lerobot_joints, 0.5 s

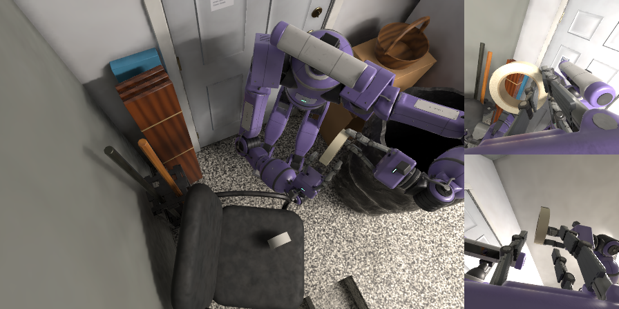R joints 55 7 -41 95 19 71 -78, 405 115 1313, -16 3 99, 33 94 3, 61. L joints 88 106 -47 112 17 76 -43, 360 140 1441, -34 -94 -4, -77 25 59, 14. Torso joints 479. Camera 795 -34 2164, -34 -14 -93, -38 93 0
{"right_j1.pos": 54.8, "right_j2.pos": 6.7, "right_j3.pos": -41.2, "right_j4.pos": 95.3, "right_j5.pos": 18.8, "right_j6.pos": 70.5, "right_j7.pos": -78.3, "right_grip.pos": 48, "left_j1.pos": 87.6, "left_j2.pos": 106.0, "left_j3.pos": -46.8, "left_j4.pos": 112.4, "left_j5.pos": 16.8, "left_j6.pos": 76.0, "left_j7.pos": -42.9, "left_grip.pos": 11, "t1.pos": 478.9}

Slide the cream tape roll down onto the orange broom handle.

{"right_j1.pos": 55.5, "right_j2.pos": 6.6, "right_j3.pos": -40.4, "right_j4.pos": 97.5, "right_j5.pos": 19.2, "right_j6.pos": 67.9, "right_j7.pos": -78.6, "right_grip.pos": 48, "left_j1.pos": 87.7, "left_j2.pos": 106.1, "left_j3.pos": -46.6, "left_j4.pos": 112.4, "left_j5.pos": 16.9, "left_j6.pos": 76.0, "left_j7.pos": -42.7, "left_grip.pos": 0, "t1.pos": 478.6}
